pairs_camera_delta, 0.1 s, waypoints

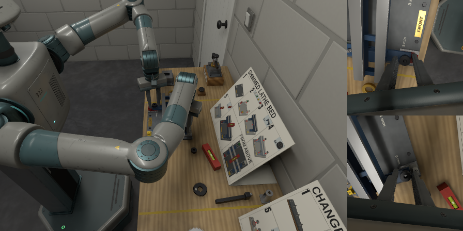R 47 58 944, 0 70 72, 91 30 -29, 34. L -98 -57 1056, 0 69 72, -94 26 -24, 34. Base. Camera 769, 0 -70 -72

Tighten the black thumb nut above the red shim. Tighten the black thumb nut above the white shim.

R: position x=+0 y=+0 z=+0 rotation rx=+0.4 ry=-23.4 rz=-24.0 | L: position x=+0 y=-1 z=-1 rotation rx=-0.2 ry=-22.7 rz=-24.0 | base forward=+0 left=+0 turn_left=+0.0
